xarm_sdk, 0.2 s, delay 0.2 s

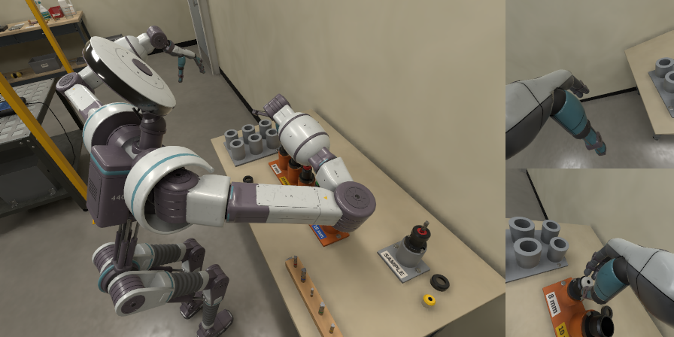R 671 -46 172, 0 0 -100, 94 34 0, 26, tips 22 33 153, 34 79 154, 9 80 155. L 603 587 330, 0 0 -100, -100 0 0, 119, tips 22 14 152, 30 -130 154, 6 -130 154. Camera -47 -740 916, 44 59 -68, 74 -66 -10
right.set_servo_cartesian([671.4, -45.8, 172.5, 179.9, -0.2, 109.8])
right.set_gripper_position(185)
right.move_thumb(21.6, 33.1, 153.3)
right.move_index(33.6, 79.0, 154.4)
right.move_middle(8.7, 79.8, 154.6)
left.set_servo_cartesian([602.8, 586.9, 329.9, 180.0, 0.0, -90.0])
left.set_gripper_position(850)
left.move_thumb(21.6, 13.5, 151.9)
left.move_index(29.9, -129.7, 153.6)
left.move_middle(5.8, -130.2, 154.5)

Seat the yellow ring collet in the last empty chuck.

right.set_servo_cartesian([659.8, -100.2, 220.1, 180.2, 0.0, 111.4])
right.set_gripper_position(322)
right.move_thumb(21.6, 23.2, 153.3)
right.move_index(33.6, 91.1, 154.3)
right.move_middle(8.8, 91.3, 154.6)
left.set_servo_cartesian([602.9, 587.0, 330.0, 180.0, 0.0, -90.0])
